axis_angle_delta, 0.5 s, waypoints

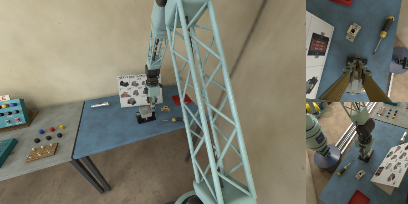R 744 -65 90, 0 0 -100, -100 2 0, 7. Base. Head -20 38. Camera 61 180 725, 74 -27 -61, -34 -94 0

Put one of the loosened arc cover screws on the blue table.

position: -0.7 0.0 3.8; rotation: 0.46 -0.89 -0.01 0.3; gripper: 0.0
base: 0.0 0.0 0.0
head: -0.7 0.0
